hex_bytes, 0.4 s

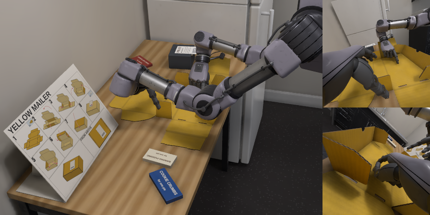R 116 955 1465, -3 100 -9, -30 -10 -95, 0, tips 33 78 95, 26 110 121, 5 40 64, -11 37 59, -27 36 55. L -57 845 1313, 48 86 18, -21 32 -92, 96, tips 15 12 123, 26 -106 124, 5 -106 125, -16 -106 122, -39 -99 105. Base. Camera 1809, -4 57 82, 100 7 0

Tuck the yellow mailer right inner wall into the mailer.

800800800800800800FFF8008008007FF80480C8008008008008008008008008007DA80E8348008008001C18027A18037F085280980085C8018088517F581A89083C800800800
